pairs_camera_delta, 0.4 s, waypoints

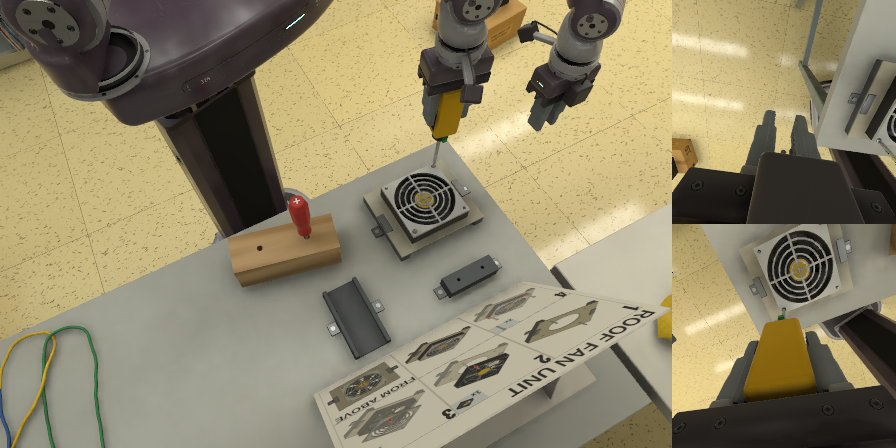R 180 -186 779, 6 46 88, -97 25 -7, 46. L 371 -189 848, 5 47 88, -90 41 -17, 20. Base. Camera 821, -5 -46 -88

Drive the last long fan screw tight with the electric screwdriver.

R: position x=+0 y=+2 z=+4 rotation rx=+0.1 ry=+0.0 rz=+0.0 grip=-10 | L: position x=+0 y=+0 z=+0 | base forward=+0 left=+0 turn_left=+0.0
